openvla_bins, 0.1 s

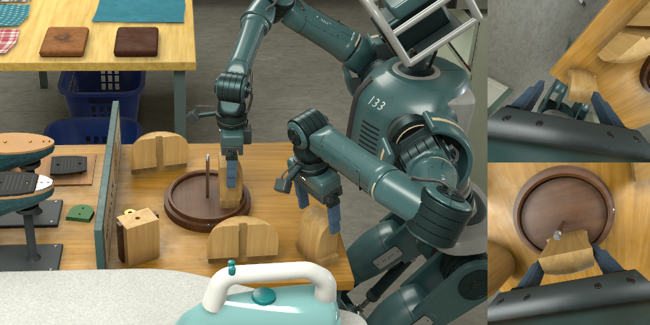R -31 20 1839, -3 86 51, -8 -51 86, 83. L 148 102 1599, 15 78 61, -54 -45 71, 90. Base. Camera 1039, 3 -86 -51

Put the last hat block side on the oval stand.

128 125 126 128 128 128 192 128 127 131 128 128 128 209 128 128 128
